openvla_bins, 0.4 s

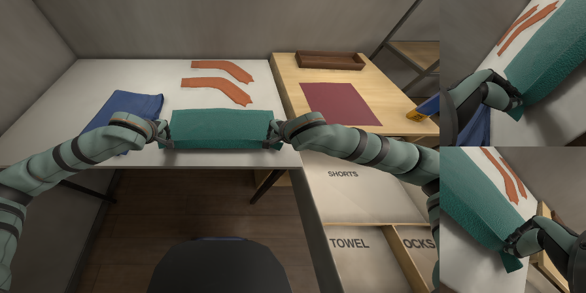R 178 -27 519, 0 50 87, 0 -87 50, 0, tips 12 29 105, 18 41 105, 2 40 105. L -185 -27 518, 0 50 87, 0 87 -50, 0, tips 13 -29 104, 18 -42 105, 4 -41 105. Base. Head 0 42. Camera 1233, 0 -54 -84

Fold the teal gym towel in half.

129 113 124 123 128 128 0 128 128 128 128 128 128 128 128 128 128 113 125 123 128 128 0 128 128 128 128 128 128 128 128 128 128 128 128 128 128
